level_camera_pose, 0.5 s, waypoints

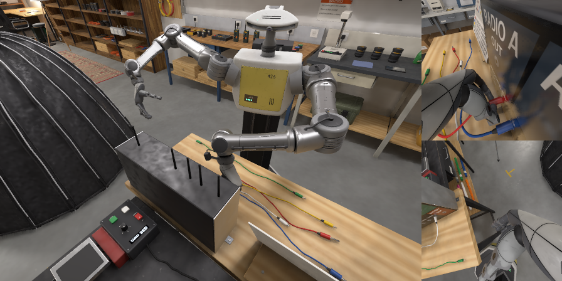R -322 555 950, 81 47 -35, -57 77 -30, 104, tips 9 -10 133, 25 112 135, 7 113 135, -11 113 131. L 17 670 450, -44 88 -18, -77 -26 59, 2, tips 18 -38 122, 19 -63 123, 7 -49 68, -11 -47 60. Base. Camera 1576, -2 64 77, 100 3 0
R419639488581547465443577470104t500500500i500500500m500500500r500500500 L504667363456588482423474559002t500500500i500500500m500500500r500500500 B500500500

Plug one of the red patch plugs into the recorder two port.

L505666363456588482424474559012t499508500i499491499m500501504r500501503
